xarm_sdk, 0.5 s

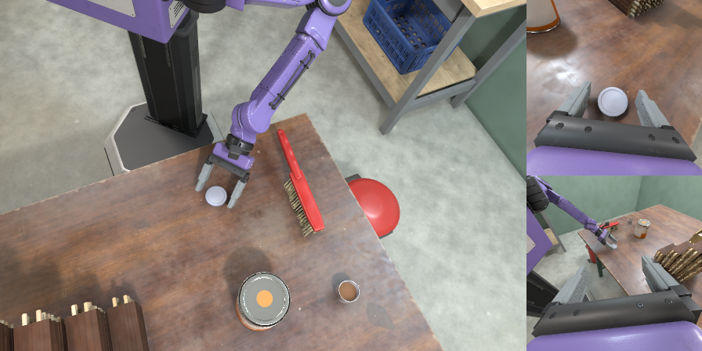R 431 -27 349, -11 89 -44, 95 22 20, 94. L 377 404 24, 79 -10 -60, -12 -99 0, 80. Camera 717 552 917, -44 -6 -90, -35 93 11
right.set_servo_cartesian([431.1, -26.9, 349.4, 155.2, -61.0, 125.2])
right.set_gripper_position(850)
left.set_servo_cartesian([377.2, 403.7, 24.3, 180.0, -53.1, -6.8])
left.set_gripper_position(725)

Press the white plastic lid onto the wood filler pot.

right.set_servo_cartesian([430.7, -27.3, 349.5, 155.1, -61.0, 125.3])
left.set_servo_cartesian([379.1, 403.0, 18.9, 180.1, -53.0, -6.9])
